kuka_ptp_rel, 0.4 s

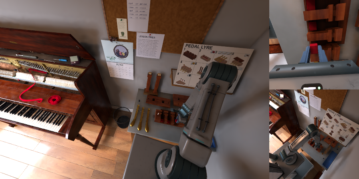R joints 12 54 -3 122 35 5 38, 438 -98 88, 0 0 -100, 100 7 0, 22. Torso joints 593. Base. Camera -2 172 920, 62 18 -76, 28 -96 0

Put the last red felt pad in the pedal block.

PTP_REL {A1 2.00, A2 5.50, A3 2.34, A4 -2.88, A5 -0.02, A6 -3.23, A7 -0.60}
GRIP(19.2)
